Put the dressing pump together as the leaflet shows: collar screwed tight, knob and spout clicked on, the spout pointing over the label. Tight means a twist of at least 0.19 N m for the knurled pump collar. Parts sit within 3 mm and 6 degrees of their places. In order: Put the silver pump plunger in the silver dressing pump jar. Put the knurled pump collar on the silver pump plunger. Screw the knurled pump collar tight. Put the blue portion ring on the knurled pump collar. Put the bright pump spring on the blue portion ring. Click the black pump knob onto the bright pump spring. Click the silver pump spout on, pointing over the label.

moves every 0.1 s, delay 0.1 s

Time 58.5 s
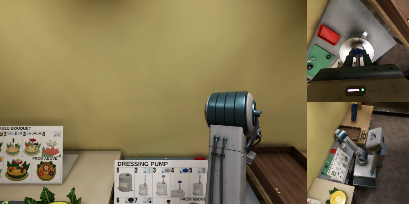C529 R599659370500600500571500429028e546547324

hold
hold
R500491500500499500500
R499475500
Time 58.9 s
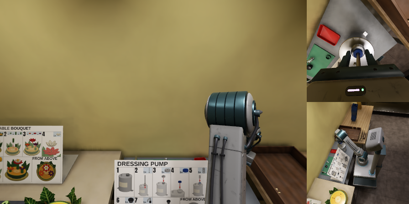C529 R599658370500600500571500430045e546547323

R496460500500497500500
R492452501500496500500
R486451503500495500500
R478453504500494500500
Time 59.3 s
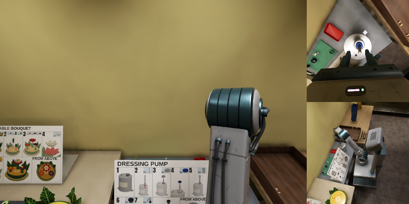C529 R597642370500600500574501433045e544542317

R468464505500493500500
R459479508500491500500
R453495511499490500500
R451508513499489500500
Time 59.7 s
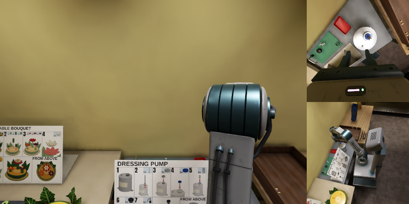C529 R583629373500600501581501442045e538536307

R452518514500488500500
R454525514500487500500
R457529515500487500493
R459531516500486501500
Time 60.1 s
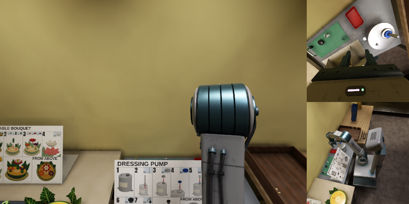C529 R561639380500600500591500459038e531537309

R461533516500486501500e485513520
R462534517500486500500
R463535518500487500500
R465535520501488500500
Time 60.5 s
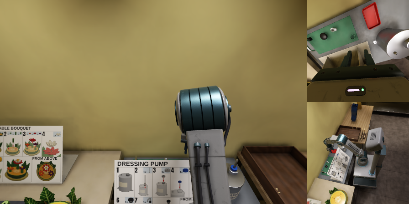C529 R545653387500600500597500478038e525543318

R467536521501490500500
R468537522500491500500
R470537525500492501500
R472537527501493501500
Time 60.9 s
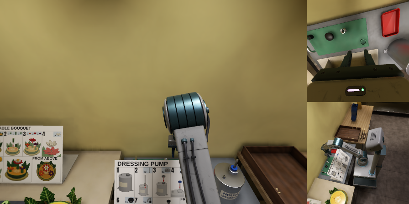C529 R531668396500600500600500491038e519553330

R475534528501494500500
R478530527500495500500
R484524524500496500500
R490517518
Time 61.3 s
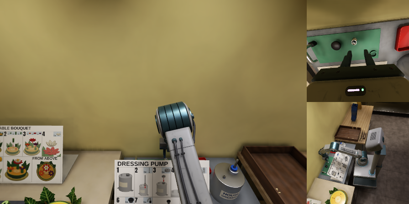C529 R522681407500600499600500499038e515566340

R495510511501499500500
R498504505
hold
hold
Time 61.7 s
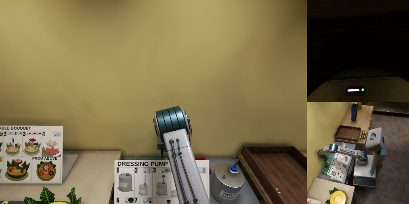C529 R521684410500600500600500500038e515570342

R500499500
hold
R500501500
R500509500
R500518501
R500523501
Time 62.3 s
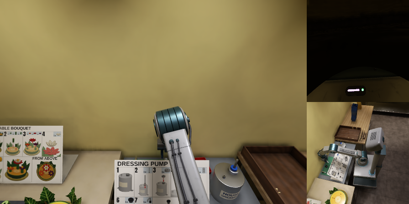C529 R521687410500600500600500500038e515572343

R500524500
R500520499
R500515499
R500508500
